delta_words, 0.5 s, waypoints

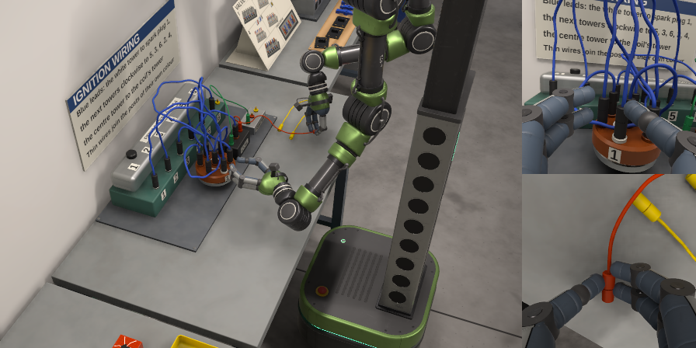R 179 1380 1699, -4 100 3, -42 -5 91, 5, tips 0 -13 145, 12 10 147, -12 10 147. L -71 1284 1413, -87 -16 47, 47 0 88, 28, tips 0 23 146, 12 -22 147, -12 -22 147. Base. Camera 1420, 0 68 73, 100 0 0

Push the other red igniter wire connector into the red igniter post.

R left 28 up 70 away 19 tipnear 5 cw 10 tipleft 33 close 5t500506498i500496498m500494498 L right 1 close 1t500500500i500501500 B500500500
